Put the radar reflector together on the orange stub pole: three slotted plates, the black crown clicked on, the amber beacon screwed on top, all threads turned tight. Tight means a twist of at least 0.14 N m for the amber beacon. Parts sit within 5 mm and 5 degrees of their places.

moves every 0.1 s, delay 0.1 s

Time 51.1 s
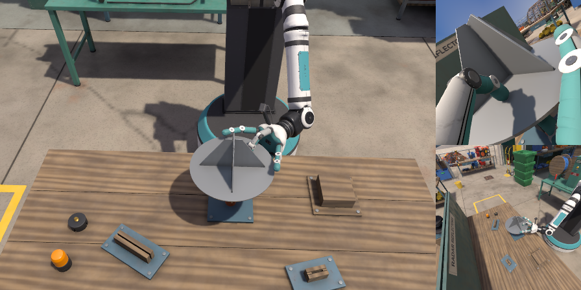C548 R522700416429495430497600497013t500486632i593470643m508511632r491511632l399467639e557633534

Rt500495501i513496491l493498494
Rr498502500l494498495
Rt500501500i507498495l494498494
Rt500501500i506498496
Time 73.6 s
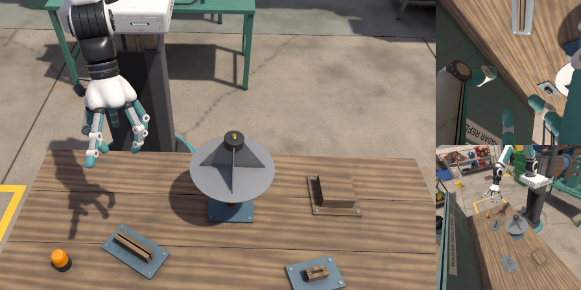C548 R445650376514589457599491514060t500462647i613463629m522531646r478531647l391465633e418532483

R458527483499487507500
R460529483501487508500
R461531484502487508500
R463533485504487507500
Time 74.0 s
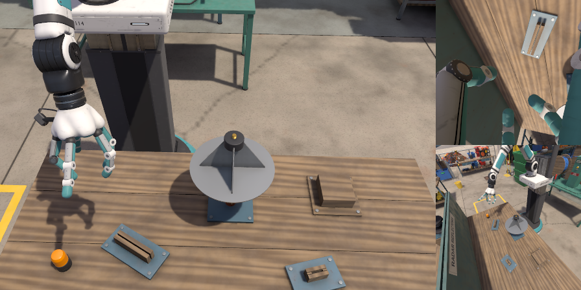C548 R430661370513591460595500531060t500462647i613463629m522531646r478531647l391465633e414537474

R464534485505487507500
R465536485506486508500
R467537486507486508500
R469539487508486507500
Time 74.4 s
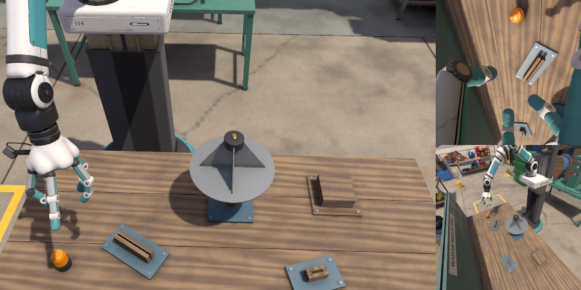C548 R415677363510595471586507550060t500462647i613463629m522531646r478531647l391465633e409549461

R471540488509486507500
R473542488509487507500
R476543489509487506500
R479544491509486505500
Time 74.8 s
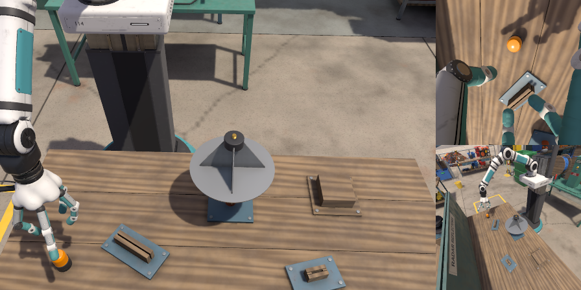C548 R403696358505599486573506568060t500462647i613463629m522531646r478531647l391465633e404568448

R483544493509486504500
R489538496507489503500
R493529498505492503500
R497514500
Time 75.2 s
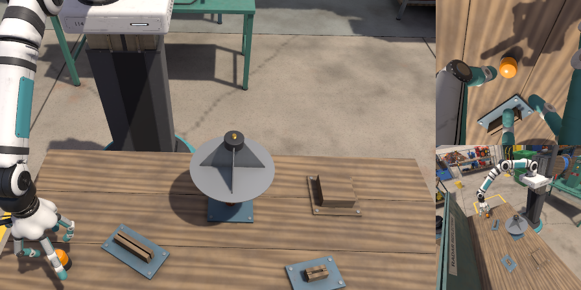C548 R396713355501600499559500581060t500462647i613463629m522531646r478531647l391465633e402591440

R499504501
R500498500499499500500
hold
hold
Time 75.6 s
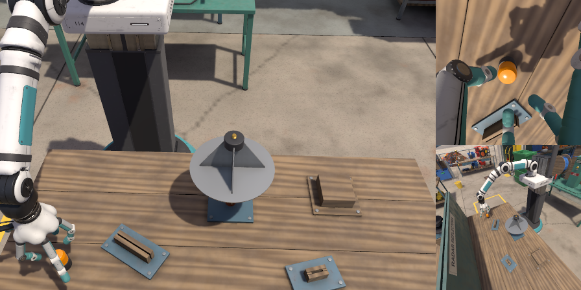C548 R396716355500600500557500582060t500462647i613463629m522531646r478531647l391465633e402596440

hold
hold
R499511501
R499523501t500502500m499499500r501499500
R500530501t500501500m500499500
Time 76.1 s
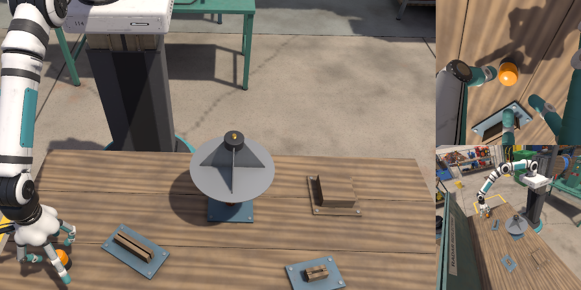C548 R396719355500600500557500582060t500462647i613463629m522531646r478531647l391465633e402598439

R500529500t500509497i498501502m496494498r505494498l498499498
R500526501t500501500i499500500m499499500r501499500l496499496
R499520501t500502500m499499500r501498500
R499511501t500509497i497501503m495493497r505493497l499499499
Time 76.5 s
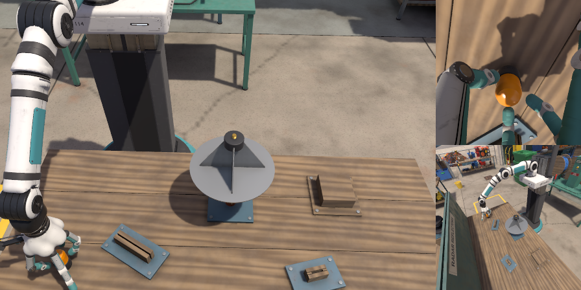C548 R396732354500600500557500582052t500467646i611464630m520528646r480527646l391465633e402610439

Rt500500501i501499499m500500501r500500501l497499497
hold
Rm502503502l496499496
Rt500501500m500500501r500499500l497499497
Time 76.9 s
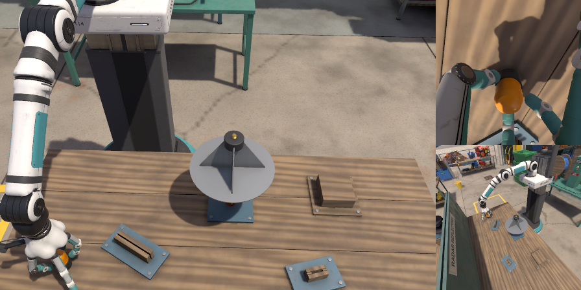C548 R396734354500600500557500582051t500467647i612463629m520527647r480527647l390465632e402614439

Rt500506500m497496500r503496500
Rt500509500m495493500r505493500
Rt500505500m496495500r503496500
Rt500505500m497495500r503496500
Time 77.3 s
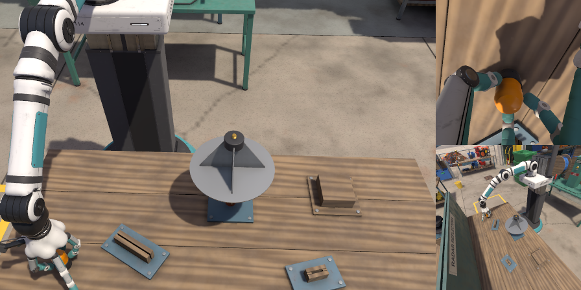C548 R396734354500600500557500582039t500474647i612463629m517523647r483523647l390465632e402614439

Rt500501499m499499499r501499499
Rt500512494i499501502m494491495r507491495l499499499
Rt500522488i497502503m488484490r512484490l501500501
R500496501t500527483i494502505m485480486r515480486l505501504
R501484501t500527482i494502505m485479485r515479485l507502505
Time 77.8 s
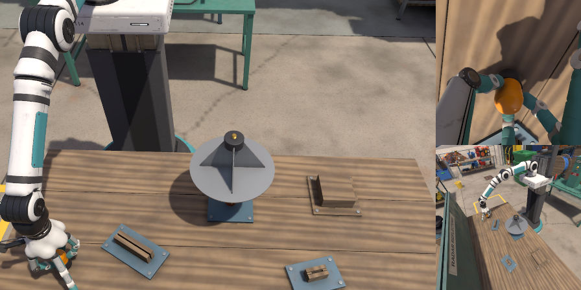C548 R396734354500600500557500582033t500477646i612464630m515520646r485520646l390464632e402614439

R503470501499500499500t500526484i494502505r515479486l507502505
R512459500497497499500t500525484i494502505m485479486l506502505
R521454500495495498500i494502504l506502504
R528453500494494498500i494502504l506502504
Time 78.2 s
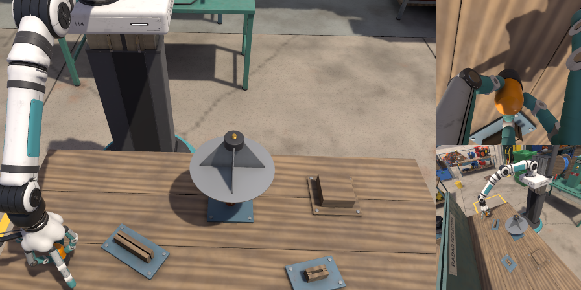C548 R398723354501600498555501583032t500478645i604466636m514520646r486520646l398466638e403601439

R529454500493493498500i494502504
R531455501492493498500i493502504l504502502
R531456501491493498500i493502504
R533457503491492498500i493502504l504501502
